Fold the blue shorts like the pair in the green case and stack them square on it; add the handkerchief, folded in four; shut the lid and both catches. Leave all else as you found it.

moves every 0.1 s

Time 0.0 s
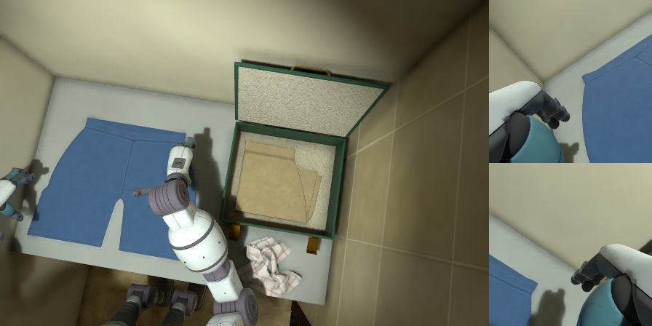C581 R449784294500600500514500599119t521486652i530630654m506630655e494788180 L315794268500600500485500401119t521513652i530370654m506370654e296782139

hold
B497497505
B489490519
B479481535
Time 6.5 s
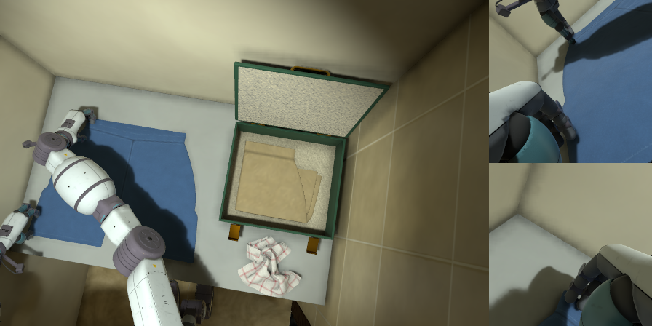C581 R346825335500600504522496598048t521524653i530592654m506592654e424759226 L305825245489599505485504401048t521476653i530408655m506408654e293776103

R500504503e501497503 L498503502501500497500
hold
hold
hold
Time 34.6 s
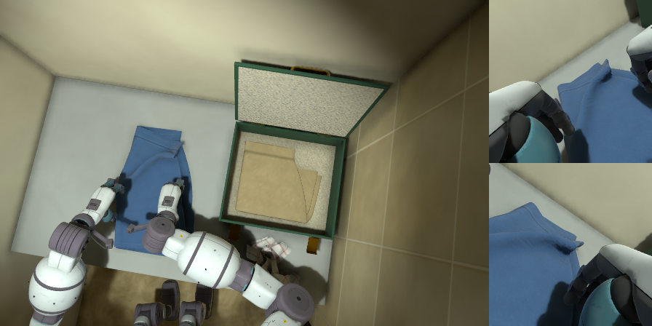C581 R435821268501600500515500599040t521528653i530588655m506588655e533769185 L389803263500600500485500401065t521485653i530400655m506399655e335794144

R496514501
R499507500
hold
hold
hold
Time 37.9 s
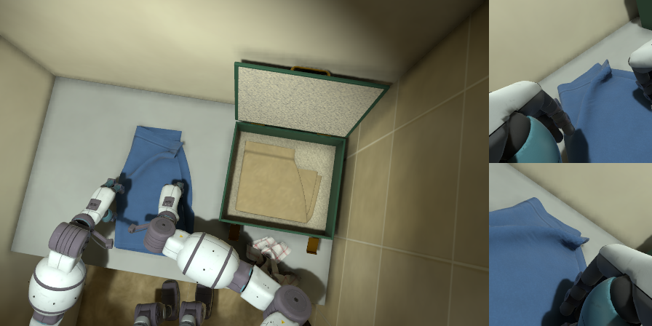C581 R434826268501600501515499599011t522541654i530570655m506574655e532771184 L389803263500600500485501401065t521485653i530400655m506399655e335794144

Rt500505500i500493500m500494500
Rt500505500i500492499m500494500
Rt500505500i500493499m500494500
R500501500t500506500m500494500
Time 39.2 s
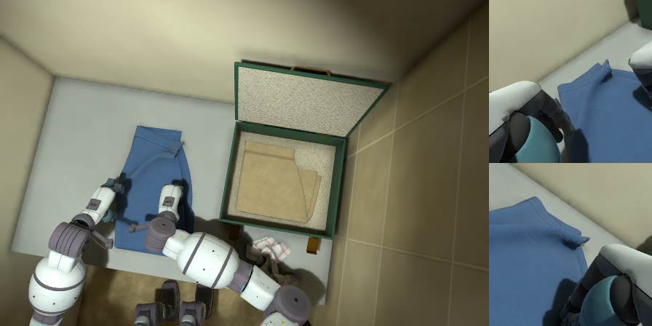C581 R434826268501600501515499599000t519551653i527563655m506559654e532771183 L389803263500600500485501401065t521485653i530400655m506399655e335794144

Rm501491495
hold
hold
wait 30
R500501500
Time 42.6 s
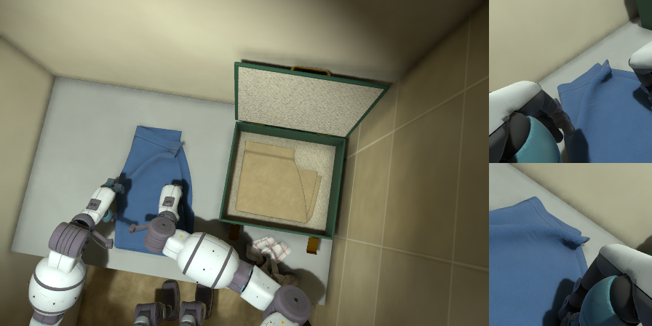C581 R434826268501600501515499599000t521552653i530562655m507559654e532771183 L389803263500600500485501401065t521485653i530400655m506399655e335794144

hold
R500501500
R500501500
hold
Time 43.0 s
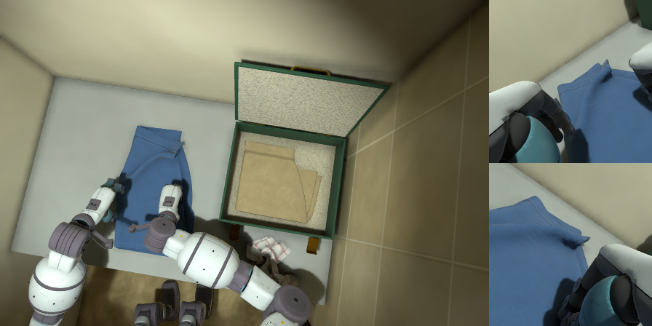C581 R434827268501600501515499599000t521552653i530562655m507559654e532771183 L389803263500600501485501401065t521485653i530400655m506399655e335794144

R500501500
R500501500
hold
R500501500
hold
R500502500
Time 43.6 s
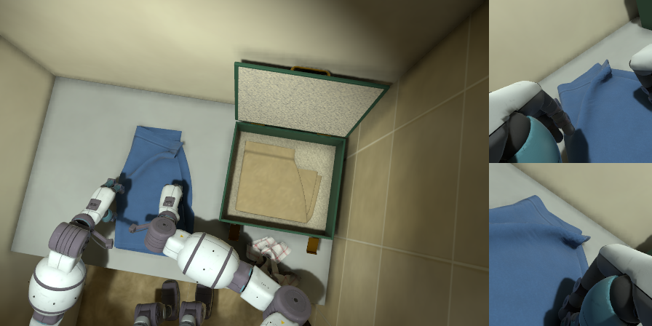C581 R434827268501600501515499599000t521552653i530562655m507559654e532772183 L389803263500600500485501401065t521485653i530400655m506399655e335794144

hold
hold
R500501500
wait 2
R500499500
hold
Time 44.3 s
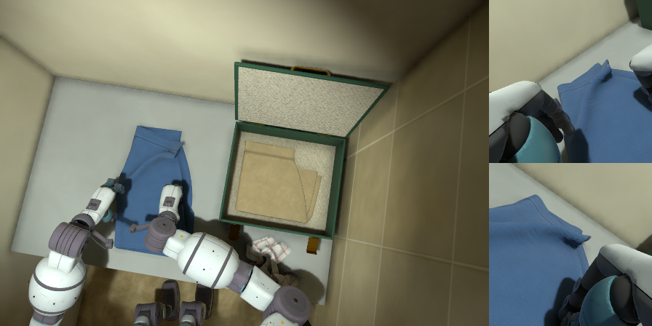C581 R434828268501600501515499599000t521552653i530562655m507559654e531772183 L389803263500600500485501401065t521485653i530400655m506399655e335794144

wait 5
R500501501
R501501500
R502501499
R504501498
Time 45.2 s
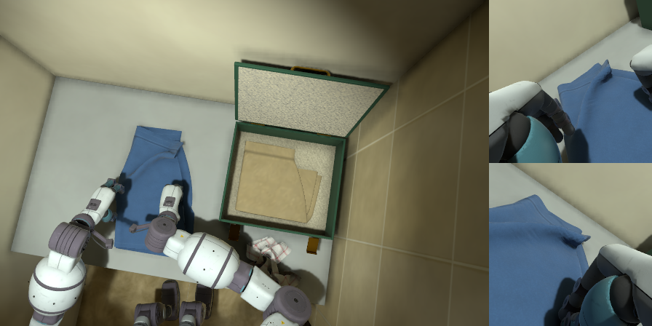C581 R435828268501600501515499599000t521552653i530562655m507559654e532772183 L389803263500600501485501401065t521485653i530400655m506399655e335794144

R505501498
R506501497
R506501497
R505501498
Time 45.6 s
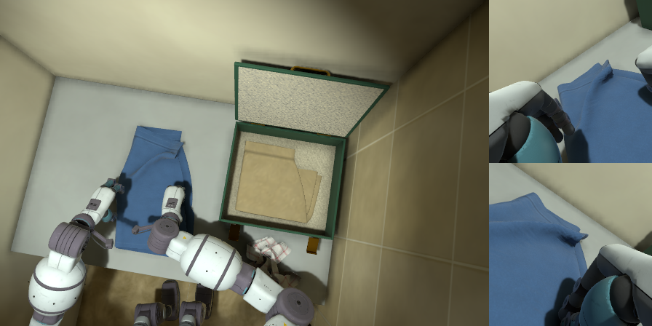C581 R436828267500600501515499599000t521552653i530562655m507559654e534771181 L389803263500600500485501401065t521485653i530400655m506399655e335794144

R505501498
R505501498
R505501498
R504501498
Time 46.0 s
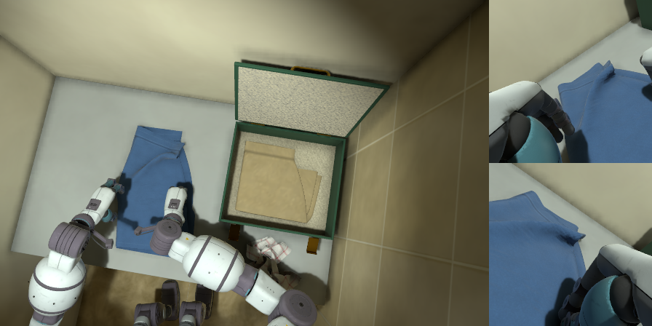C581 R439828266500600501515499599000t521552653i530562655m507559654e535770180 L389803263500600500485501401065t521485653i530400655m506399655e335794144

hold
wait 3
R501500500
hold
R501500500
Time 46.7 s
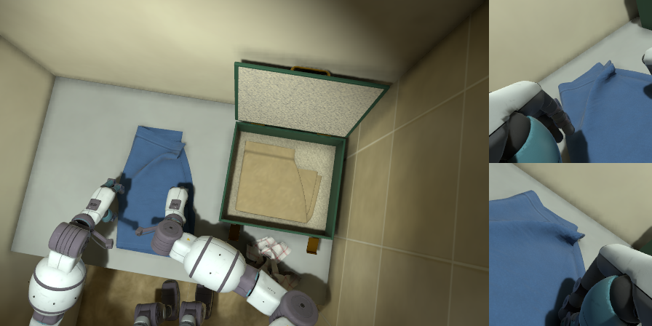C581 R439828266500600501515499599000t521552653i530562655m507559654e536770180 L389803263500600500485501401065t521485653i530400655m506399655e335794144

R503500499
R504500498
R505501498
R505500498
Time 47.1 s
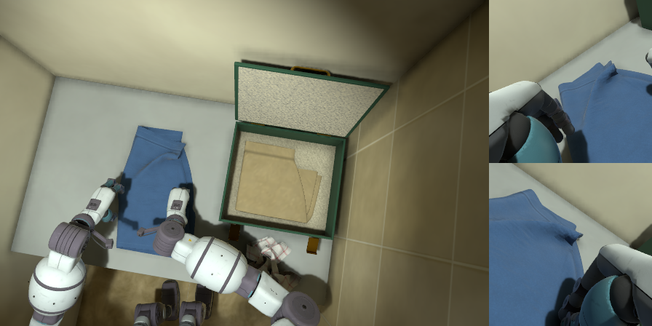C581 R441828265500600501515499599000t521552653i530562655m507559654e537770179 L389803263500600501485501401065t521485653i530400655m506399655e335794144

R505500498
R504501498
R504501499
R505500499
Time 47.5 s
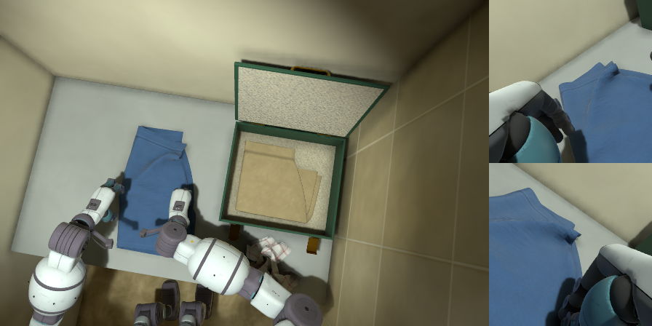C581 R443828265500600501515499599000t521552653i530562655m507559653e539769178 L389803263500600501485501401065t521485653i530400655m506399655e335794144

R505500498
R505501498
R505501499
R504500499
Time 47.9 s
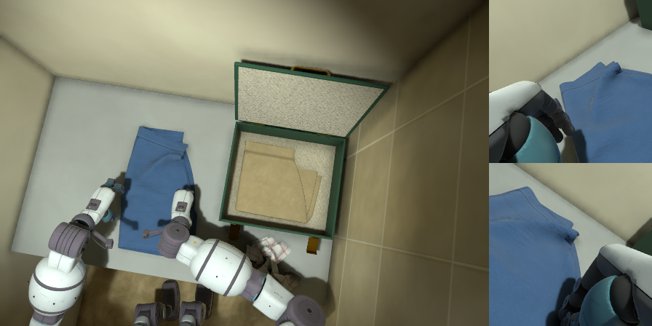C581 R445828264500600501515499599000t521552653i530562655m507559653e541768177 L389803263500600501485501401065t521485653i530400655m506399655e335794144

hold
hold
hold
R500498500t504526489i499482492m499495497 L501503501t500502500i500497500m500498500
R500494500t502501497i500505500m499511501 L501506502
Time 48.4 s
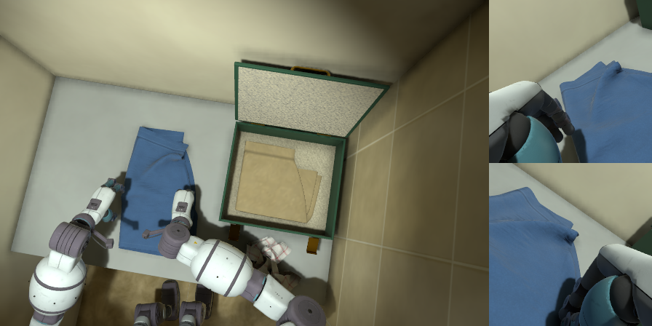C581 R445828264500600501515499599000t521552653i529563655m507559654e541768177 L389803263500600501485501401066t521485653i530399655m506399655e336794144

R500492500t501474501i501532502m499539504 L502511504
R499492500501500500500t502466501i501540500m499544503 L503514505
R498494500t500465501i500527499m500528499 L503516506
R498495500t499481499i500513498m500510497 L503515506501501500500
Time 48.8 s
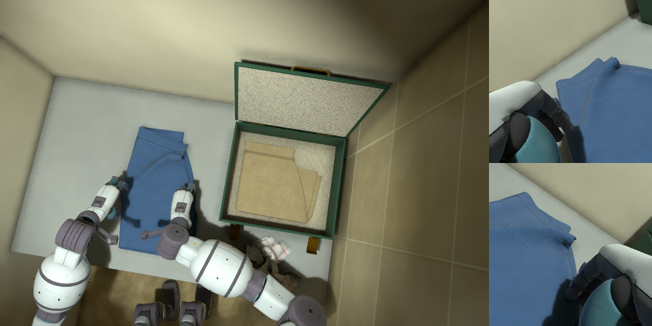C581 R445824264500600502515498599063t522517654i530600655m506602655e541768177 L390810266500600500485500401069t521487653i530397655m506397655e337795144

L503515506
R499498500500499500500 L503516506501501500500
R498499500500498500500t500499500 L503515506501501500500
R498499500 L503515506501502500500
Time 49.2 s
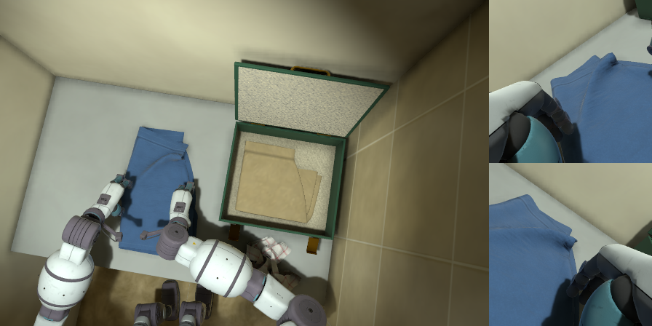C581 R444823264501600502513498599071t521512653i530603655m506603654e541768177 L392816268500600502483502401069t521487653i530397655m506397655e337795144

R498500500500499500500 L503515507
R498500500 L503515507
R499500500500499500500 L503512505501501500500
L502508503
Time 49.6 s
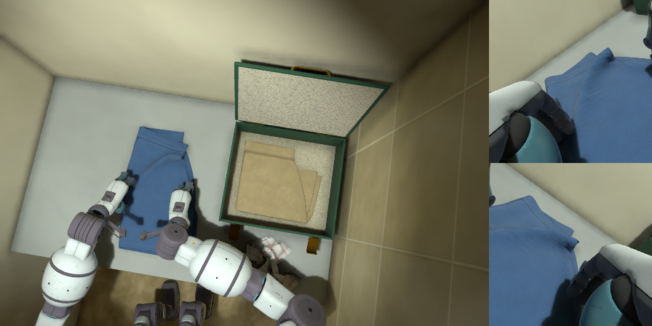C581 R443823264501600502512498599071t521512653i530603655m506603654e541768178 L393822271500600502481502402069t521487653i530397655m506397655e338795145

R500499500 L501504502
hold
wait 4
R500501499 L500501499
hold
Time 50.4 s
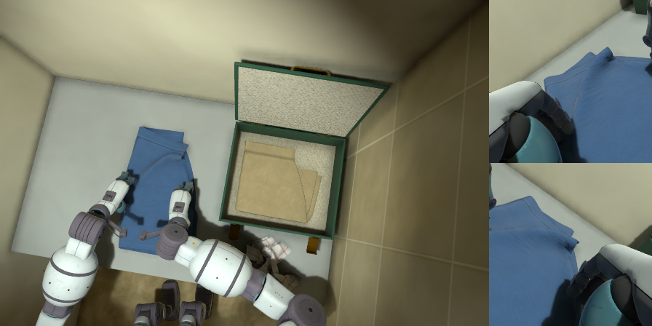C581 R443823264501600502512498599071t521512653i530603655m506603654e541768178 L393822271500600503481503402069t521487653i530397655m506397655e338795145

hold
R500500500
hold
hold
Re495508490
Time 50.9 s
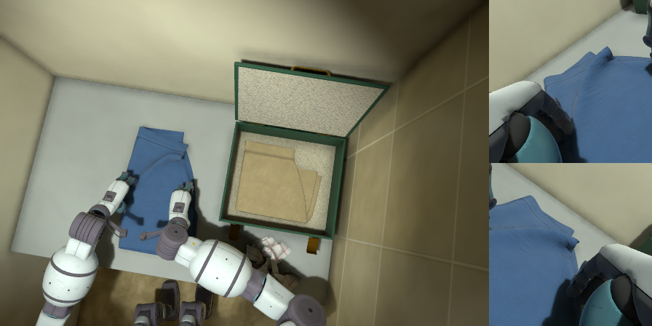C581 R443823264501600502512498599071t521512653i530603655m506603654e541768178 L393822271500600502481502402069t521487653i530397655m506397655e338795144

Re488518479
Re483523473
Re480524472
R500500500501500500500e478523472
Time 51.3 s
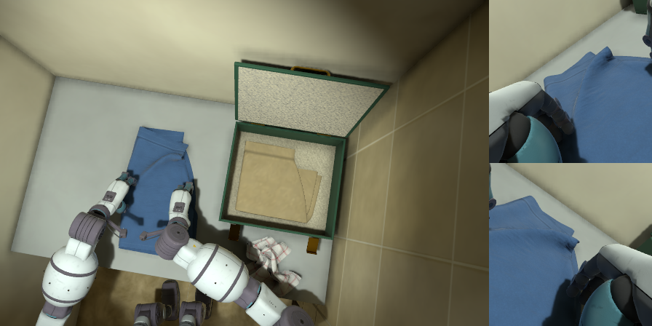C581 R443823264500600502512498599071t521512653i530603655m506603654e535776168 L393822271500600503481503402069t521487653i530397655m506397655e338795144

Re476523472
Re474522473
Re471521473
R500500500e469520474
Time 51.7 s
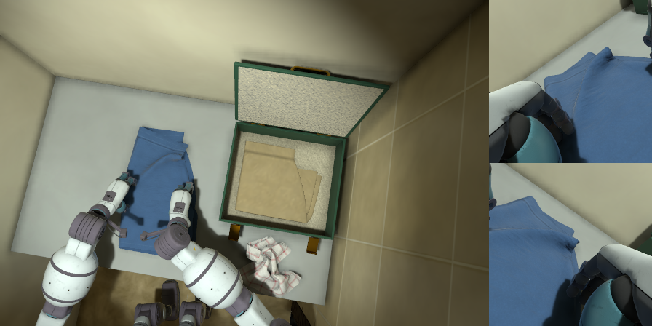C581 R443823264500600502512498599071t521512653i530603655m506603654e524785156 L393822271500600503481503402069t521487653i530397655m506397655e338795144

Re467519474
Re465518474
Re463516475
R500501499e469512481
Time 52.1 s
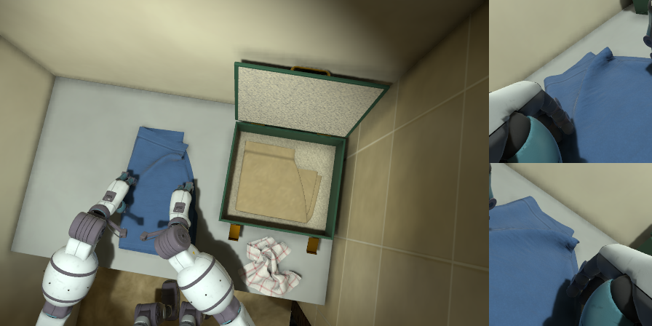C581 R443823264500600503512498599071t521512653i530603655m506603654e509793145 L393822271500600503481503402069t521487653i530397655m506397655e338795144

Re484506490
hold
hold
hold
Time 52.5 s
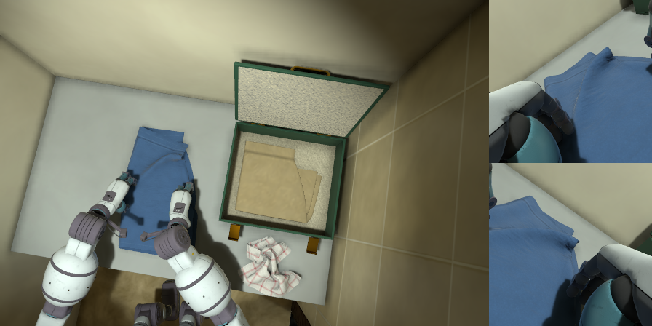C581 R443823264500600503512497599071t521512653i530603655m506603654e505794143 L393822271500600503481503402069t521487653i530397655m506397655e338795145

hold
hold
R500501500 L500502500
R500504501 L500505500
R500508500 L500509500
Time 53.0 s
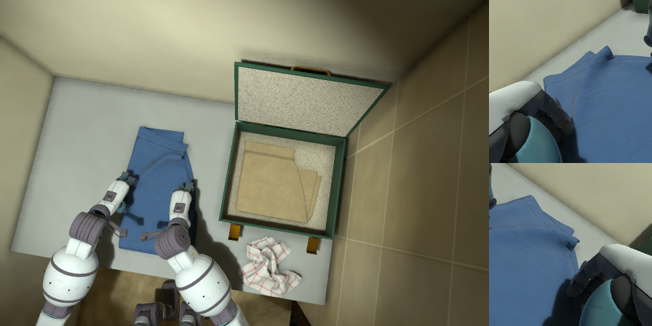C581 R443824264500600503512497599071t521512653i530603655m506603654e505794143 L393823271500600502481502402069t521487653i530397655m506397655e338795144

R500510500 L500511500
R500511500 L500512500
R500511500 L500512500
R500511500499500500500 L500512500499500500500
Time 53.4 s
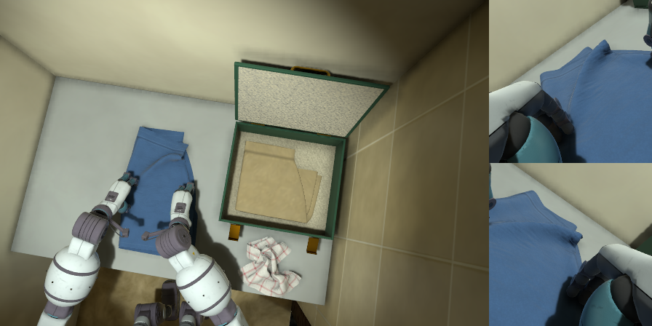C581 R443828264500600503512497599071t521512653i530603655m506603654e505794142 L393827271500600503481503402070t521487653i530397655m506397655e338795143

R500513500t501501500 L500514499
Lm500499500
R500510500 L500511499t501501500
R500509500 L500510500
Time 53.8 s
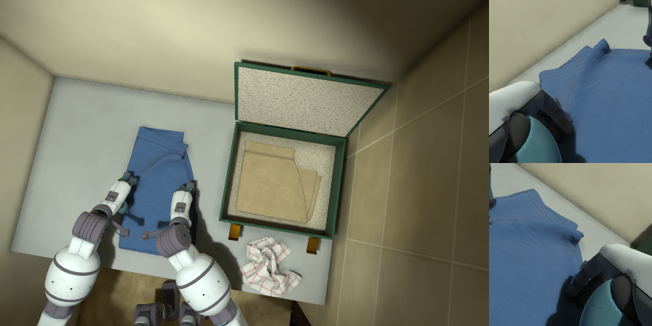C581 R443828263500600501512499599071t521513653i530604655m506604654e505794142 L393827271500600501482501402069t521486653i529396655m506396654e339795144

R500507501t502500501 L500508501i501501500
R500506501i500498500 L500506500
R500505501m500499501 L500505500t502502500
Rt502499501 Lt502503500m500501500
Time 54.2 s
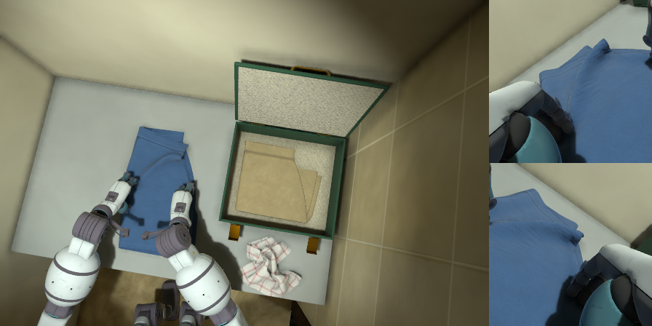C581 R443828263500600501512499599070t521513653i530604655m506604654e505795142 L393827271500600501482501402069t521486653i530396654m506396654e339796144

R500504501i500497500 L500504501t502503501i501502500
Rm500499500 Lm499501500
Li500502500
L500505500t501503500
